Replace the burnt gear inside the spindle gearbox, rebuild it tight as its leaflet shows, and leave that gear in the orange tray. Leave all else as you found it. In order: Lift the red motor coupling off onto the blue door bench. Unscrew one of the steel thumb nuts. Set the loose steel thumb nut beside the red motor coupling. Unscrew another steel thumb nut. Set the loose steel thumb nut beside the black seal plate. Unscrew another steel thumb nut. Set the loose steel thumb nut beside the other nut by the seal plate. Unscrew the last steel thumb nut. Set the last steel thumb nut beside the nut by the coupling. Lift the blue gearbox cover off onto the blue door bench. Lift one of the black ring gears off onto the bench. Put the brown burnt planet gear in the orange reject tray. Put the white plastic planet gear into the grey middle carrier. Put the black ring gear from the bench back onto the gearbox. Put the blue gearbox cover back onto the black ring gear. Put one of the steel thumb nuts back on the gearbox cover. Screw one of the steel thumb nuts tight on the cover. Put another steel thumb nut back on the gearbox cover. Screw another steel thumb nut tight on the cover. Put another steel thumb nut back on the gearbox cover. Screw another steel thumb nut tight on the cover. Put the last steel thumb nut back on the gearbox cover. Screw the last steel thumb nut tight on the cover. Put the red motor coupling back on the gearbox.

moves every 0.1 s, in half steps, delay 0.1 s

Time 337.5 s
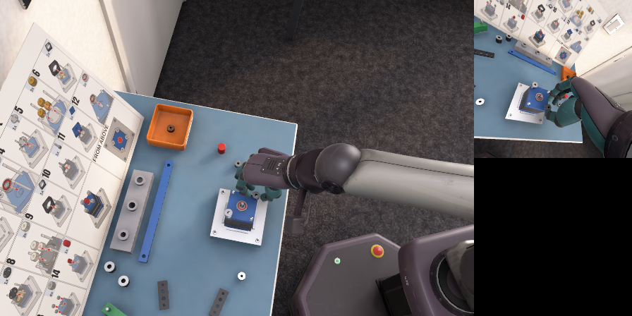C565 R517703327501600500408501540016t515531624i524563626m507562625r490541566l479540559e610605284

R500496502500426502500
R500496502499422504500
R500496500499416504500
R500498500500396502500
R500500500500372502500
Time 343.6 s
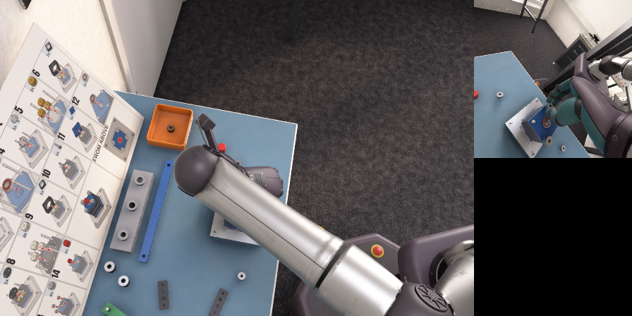C565 R516705328500600500598500521012t514533624i524560625m506560625r490543556l478542551e556640262

R502486500500398500500i500502500m500502500r500499502l500499502
R502492498500364500500r500499504l500499503
R502496498500348500500t501500501r500497505l501498506
R502498500502344498500r500499506l500499503
R502500500502342500500l501498504
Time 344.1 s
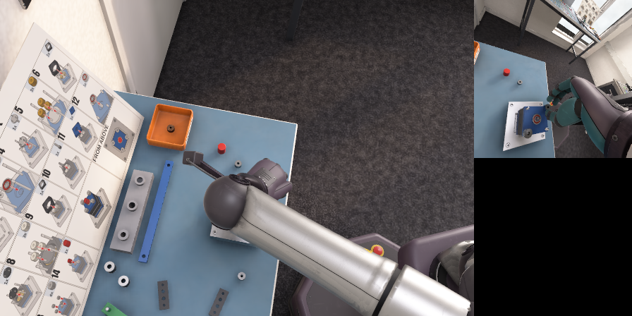C565 R516702328499600499556501583016t514531624i524562625m506562625r490540560l478540555e571628255

R502502500502342500500r500501503l501499503
R500502498502344500500r500500502l501499503
R501502496502360500500r500500502
R501502496502376502500l500500501
R502500498502392502500r500500501
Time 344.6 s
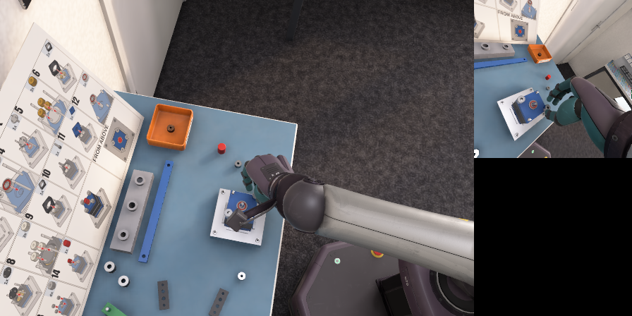C565 R516703328501600499455501589016t515531625i524562625m506562625r490540565l479539559e599610267

R502498500502408502500
R502496502502422502500
R502496502502430502500
R502496502500434502500
R502496502500434502500
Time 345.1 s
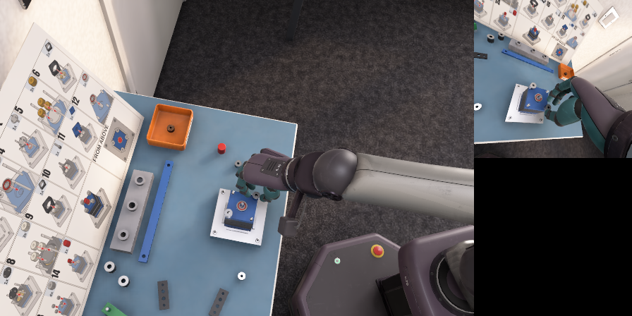C565 R516703328501600500412501547016t515531625i524562625m506562625r490540566l479539559e609606283

R502498502500432502500
R500498502500428502500
R500498500499424504500
R500498500500418502500
R500496500500396502500
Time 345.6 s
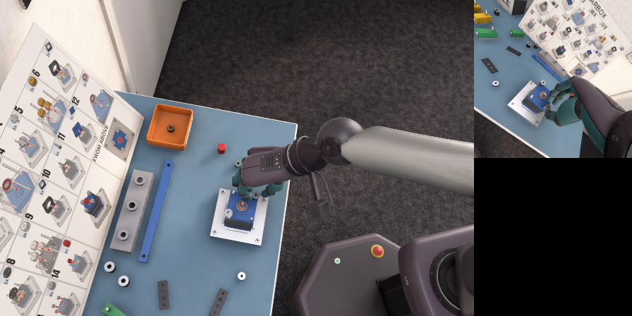C565 R517703328501600500400501500016t515531625i524562625m506562625r490540566l479539559e608606289

R500498500500372502500
R500498502498354502500
R502500502498346502500
R504500503498344500500
R504500503498342500500e395560557
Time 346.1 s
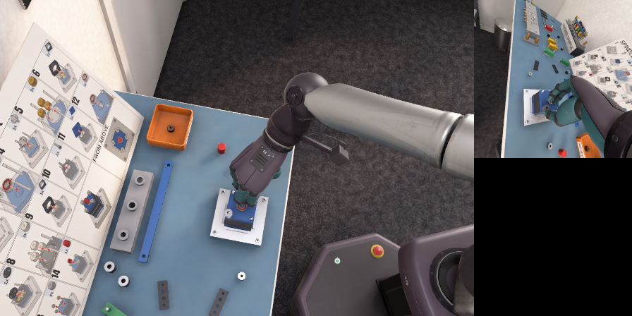C565 R516702328500600501440500420016t515531625i524562625m506562625r490540566l479539559e592611300

R504500503498342498500
R504502503498342498500
R504502501500344498500
R504502501500352498500
R502512500503392496500e464530507
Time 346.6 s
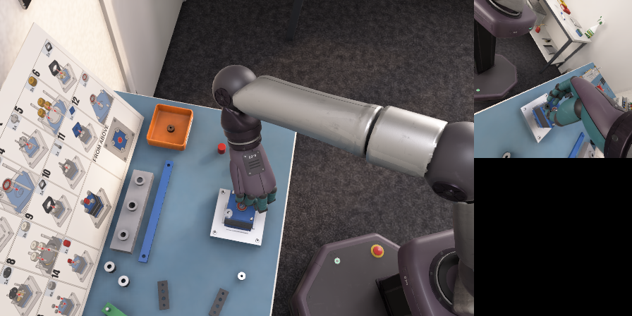C565 R516703328498600499545500411016t515531625i524562625m506562625r490540566l479539559e574622309

R502522500503440496500
R502522500
hold
hold
hold
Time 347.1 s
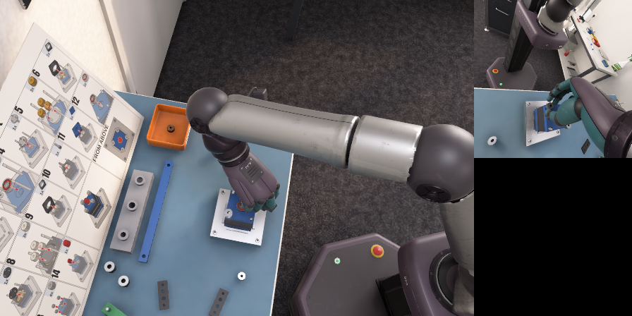C565 R516706328500600500574500433016t515531625i524562625m506562625r490540566l479539559e569626310

hold
Rt500506500i500495500m500495500
hold
Rt500506500i499494500
Rt500502499i499498499m501500500
Rt501507498i499497499m500498499
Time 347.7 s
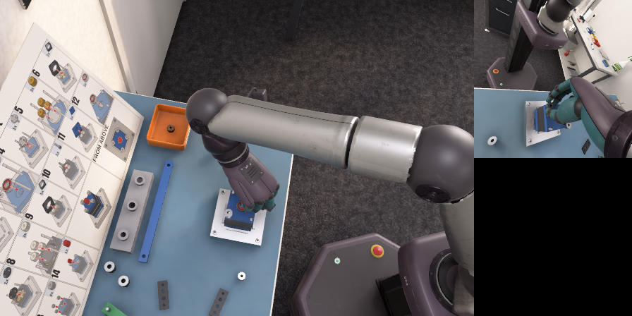C565 R516706328500600500574500433009t515534625i524559626m506559626r490540566l479539559e569626310

Rt501511496i499495498m500496498r500500497l500500497
R502500500500508500500l501500497
R504500501500548500500i499494498
R504500501500596500500m500496498r500500497l501501497
R504500501500632502500
R504500499500648502500
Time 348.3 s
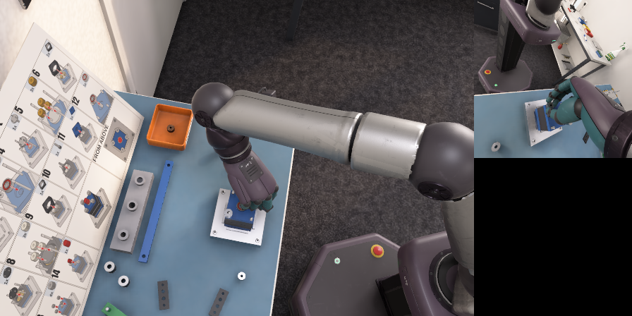C565 R516706328500600501558500419008t514536624i524558626m506558625r490540562l479539556e571625311

R504500499498654502500r500500497l500500498
R504498499498658502500
R502498498498658502500
R502498498500658500500t502510498r499501498l500501498
R502500498500658500500
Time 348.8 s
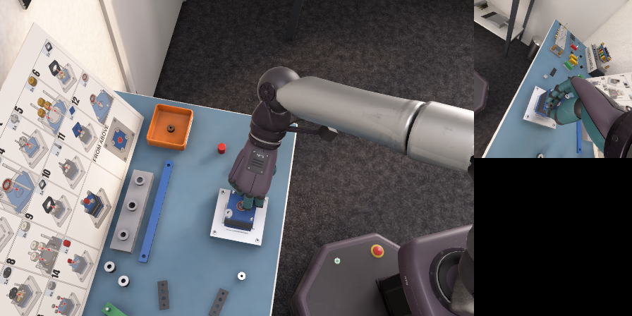C565 R517706328500600500457501410008t514535624i524558625m506558625r491540559l479540553e586614306

R504500499500654502500
R504500499499632504500t503511497i499496499r500501499l500501499
R502500498499608504500
R502500498502590502500
R502500498502580500500t502510497i499495498r500501499
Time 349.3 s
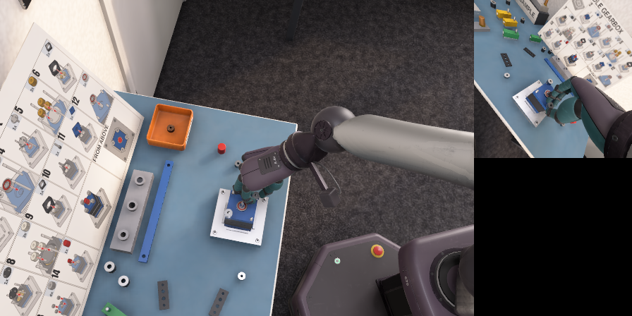C565 R517706328500600499401500488007t515536625i524558626m506558625r490542557l478542551e604607293

R500500498502574500500
R500500498502568500500
R498500498502564500500
R498500498500562502500e491502455
R498500498500564502500
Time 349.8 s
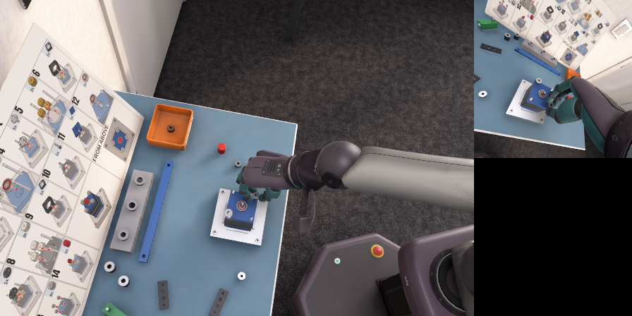C565 R517706328501600500408501540007t516536625i525559625m506558625r490542556l478542551e609606287

R498500500500574500500
R498500500502584500500
R498498500504594499500
R498498502504612499500
R498498502502630498500
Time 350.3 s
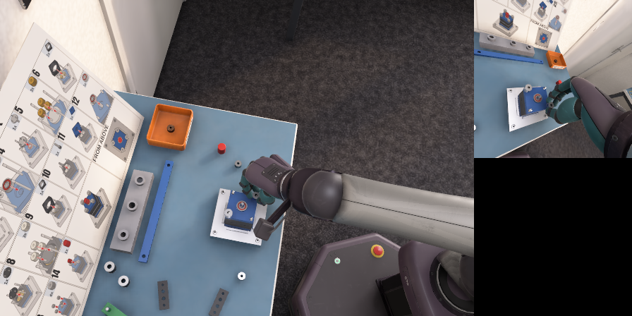C565 R517706327500600499441501581007t515536625i525558625m506558625r490542556l478542551e602608272

R498498502502646500500
R500498502502652500500
R500500500500656498500
R500500500500656498500
R500500500498656498500
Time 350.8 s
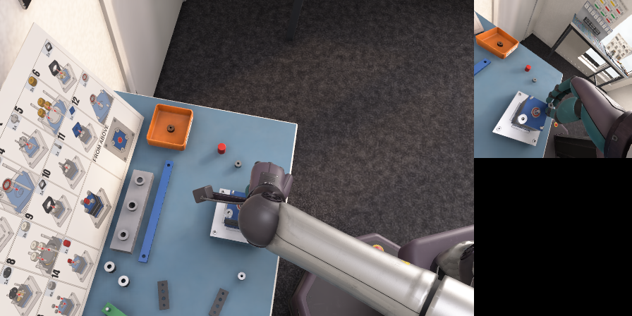C565 R516706328499600500535500594007t515536625i525558625m506558625r490542556l478542551e578625252

R502500500498654500500
R502500500496618499500
R502500500496572497500t501508497i499496499m500497499
R502498500496534497500t500503499i499498500m500499500
Rt500499500i500501500m500501500
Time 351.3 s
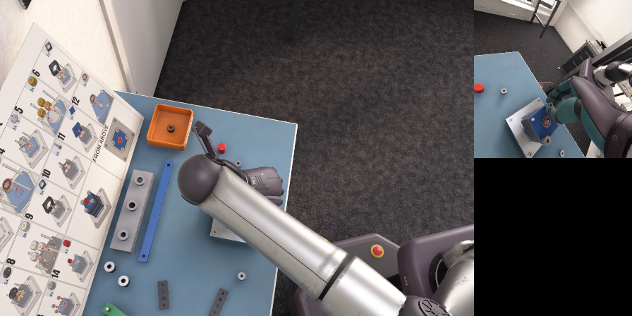C565 R516706328499600501596500528007t516536625i525558625m506558625r490542556l478542551e556641259

R502488500498506500500t500497500i500503500m500503500
R502476500498500500500t500496500i500505500m500505500
R502474500500462502500i500504500m500504500
R502482500500412502500t500497500i500502500m500501500r500499502l500499501
R502492498500372500500t500499500r500499504l500499504
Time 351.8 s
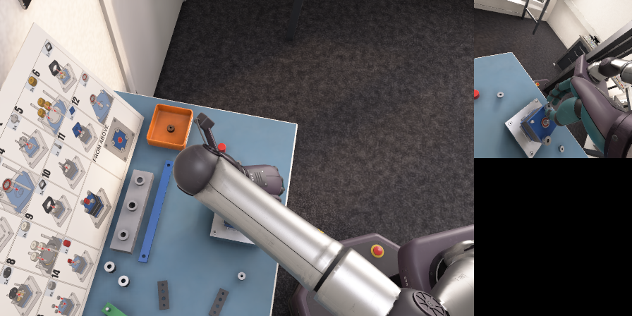C565 R516704328500600500597500526016t515531625i525563626m506563625r490542556l478542551e556640260

R502496498500352498500i499499500l500499503
R502498500500344498500r500499506l501499505
R502498500500342500500m500501500r500499505l500500503
R502500500502340500500r500499505l500500503
R500502498502342500500r500500502l500500502
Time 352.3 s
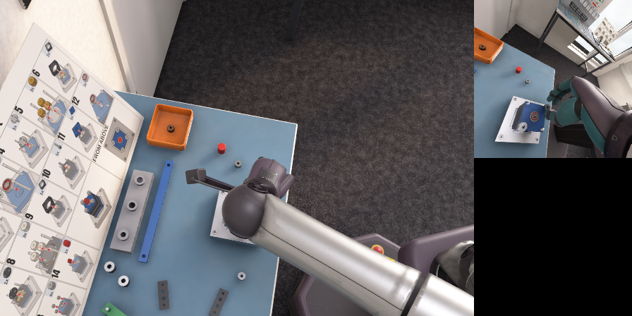C565 R516702328500600499532501595017t515530625i524562626m506562625r490540563l479540556e579623253

R501504496502354500500r500500502
R501504496502370502500
R501502496500384502500l500500501
R502498498500402502500
R502496502501416504500
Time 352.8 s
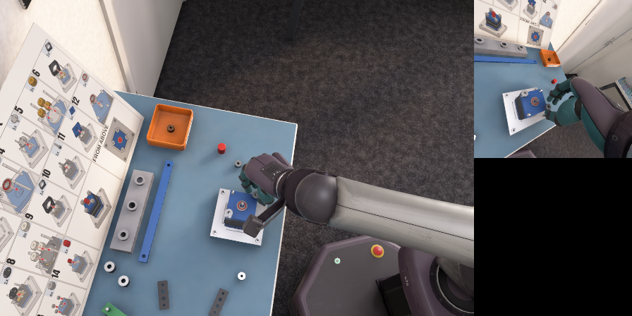C565 R516703328501600499438502579017t515530625i524562626m506563625r490540566l478540558e604608273

R502494502501428504500l501499501
R502496502501432504500
R502496502500434502500
R502498502500430502500
R500496502500426502500
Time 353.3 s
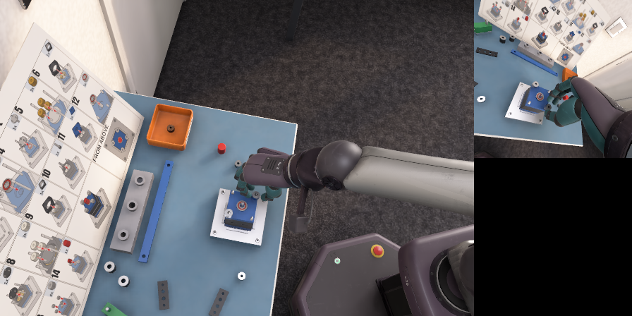C565 R517703328501600500407501536017t515530625i524562626m506563625r490540566l479539560e610605286

R498496500500422502500
R498496500500416502500
R500498500500396502500
R500500502500372502500
R500500502500354502500
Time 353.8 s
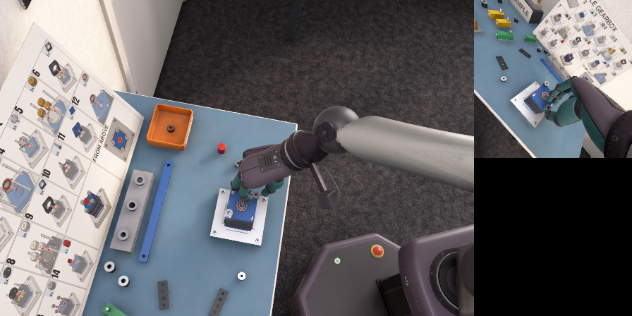C565 R516703328501600500402501480017t515530625i524562626m506563625r490540566l479539560e603607292

R502500502498346502500
R504500503498344500500
R505500503498342500500e395560559
R504500503498342498500
R504500501498342498500
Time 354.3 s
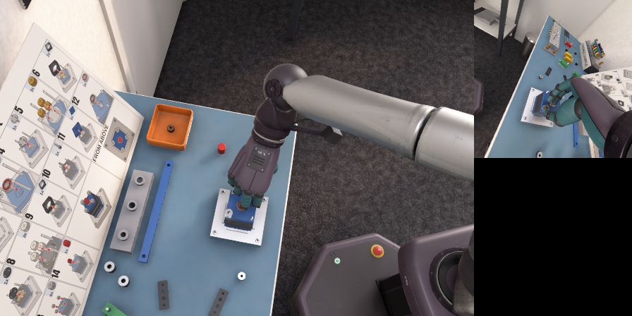C565 R516702328499600501470501405017t515530625i524562626m506563625r490540566l479539560e584615305

R504500501501342496500
R504502501501352496500e445544511
R502512500501392496500
R502522500
R502522500
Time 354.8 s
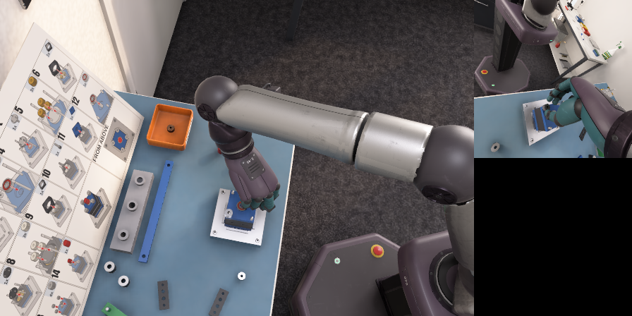C565 R516703328499600499567500426017t515530625i524562626m506563625r490540566l479539560e570625309

hold
hold
hold
hold
Rt500507500i500494500m500495500
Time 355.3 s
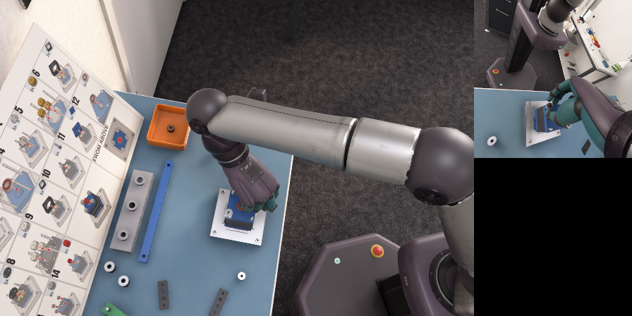C565 R516706328500600500574500433017t515530625i524562626m506563625r490540566l479539560e568626309

R502500500500508502500
R502500500500548502500i500494499
R504500501500596500500t500501499i500499499m500495500
R504500501500632500500m500495500
R504500501500648500500t501503499i499499500m499500500
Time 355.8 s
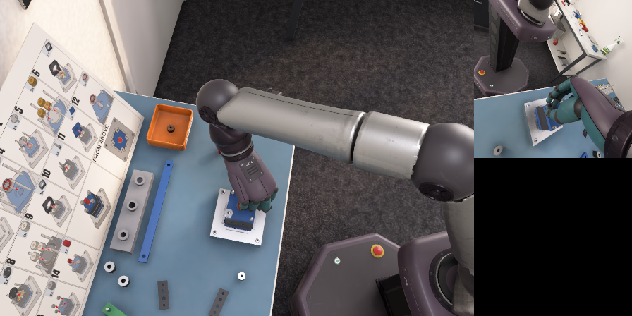C565 R516706328500600500550500414010t514533625i524558625m506557626r490540566l479539560e570625310

R504498501500654500500t501509498i499497499m500500499r500500499l500500499
R504498501500656502500t502513497i499494499m500498498r500500497l500500497
R504498499498658502500m500496498
R504498499500658502500r500500497
R505498497500658502500r500500497l501501498
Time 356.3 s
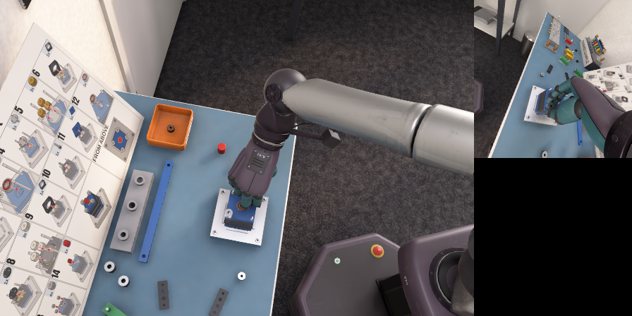C565 R516707328500600500447501415008t514535625i524558626m506557625r490540563l479539557e586615306

R505498497500652502500i499495498l501501498
R505498497500632502500r500500497l501501498
R505498497500608502500r500500497l500500498
R502498498502590502500
R502498498502580500500r500501497l500500498
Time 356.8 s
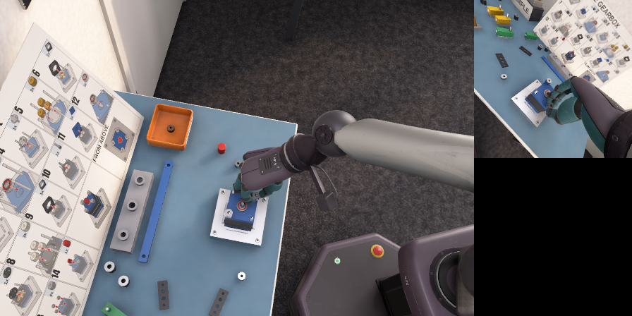C565 R517707328501600499400501494007t513535625i524558626m506558625r491540559l479540554e604607293

R500498498502574500500
R500498498502568500500
R500498498502564502500i498493498m500495498r499501499l500501499
R500498498502562502500
R498498498502562500500e481506441
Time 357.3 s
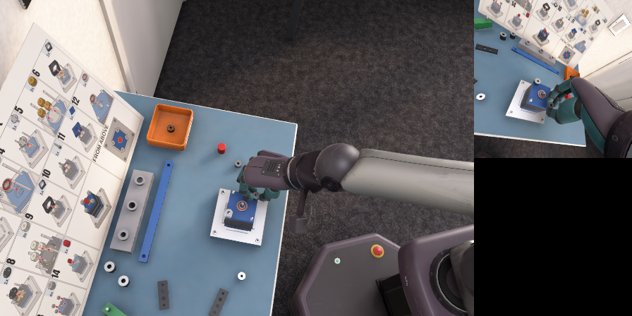C565 R517707328500600499410501544007t514536625i524558626m506558625r490541557l479541552e608606286

R498500498502572500500t504509498r500501499l500501499
R498498498502582498500
R500496498504590501500
R500496500504606499500
R498496500502626498500
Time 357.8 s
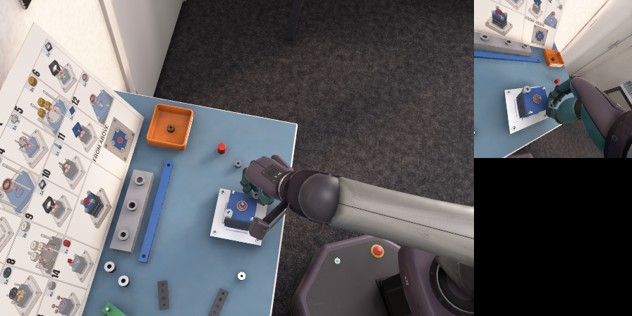C565 R517707328500600499446501584007t514535625i524558626m506557625r490542556l478542551e602609271

R498496500502644498500
R498498500502652500500
R498498500502656500500
R498498500500656498500
R498498500498656498500
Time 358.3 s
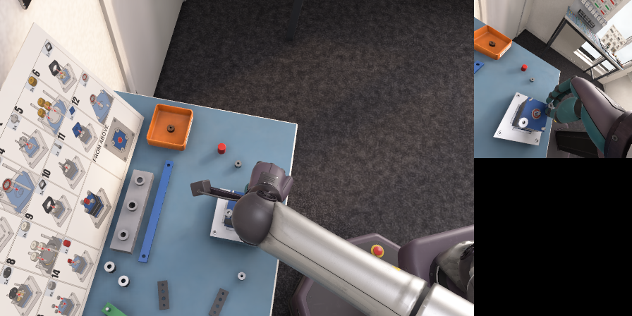C565 R517706328498600500544501590007t515535625i524558626m506557625r490542556l478542551e578627250

R500500500498654498500
R500500500498622498500
R500498500498576498500t501509497m500497498r500501500
R502498500498536498500t500504499i499497499m500499499
R502496500498516500500t500499500i500501500m500501500r500499500
